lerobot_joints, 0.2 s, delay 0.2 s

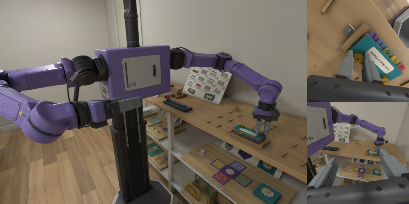R joints 141 89 30 117 150 86 -135, 371 -202 327, -18 98 -7, 95 19 23, 94. L joints 73 72 90 91 58 89 -61, 495 431 57, 0 0 -100, -82 -58 0, 23. Torso joints 826. Base. Camera 821 -390 505, -79 50 -35, 55 83 -5
{"right_j1.pos": 141.4, "right_j2.pos": 89.0, "right_j3.pos": 29.9, "right_j4.pos": 117.2, "right_j5.pos": 150.3, "right_j6.pos": 85.5, "right_j7.pos": -135.4, "right_grip.pos": 100, "left_j1.pos": 73.4, "left_j2.pos": 71.8, "left_j3.pos": 90.1, "left_j4.pos": 91.1, "left_j5.pos": 58.1, "left_j6.pos": 88.9, "left_j7.pos": -60.9, "left_grip.pos": 24, "t1.pos": 826.1, "forward.pos": 0.0, "left.pos": 0.0, "turn_left.pos": 0.0}

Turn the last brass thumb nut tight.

{"right_j1.pos": 141.4, "right_j2.pos": 88.9, "right_j3.pos": 29.9, "right_j4.pos": 117.1, "right_j5.pos": 150.3, "right_j6.pos": 85.6, "right_j7.pos": -135.4, "right_grip.pos": 100, "left_j1.pos": 76.2, "left_j2.pos": 71.7, "left_j3.pos": 86.8, "left_j4.pos": 91.0, "left_j5.pos": 59.4, "left_j6.pos": 88.0, "left_j7.pos": -124.2, "left_grip.pos": 21, "t1.pos": 825.6, "forward.pos": 0.1, "left.pos": 0.0, "turn_left.pos": 0.0}
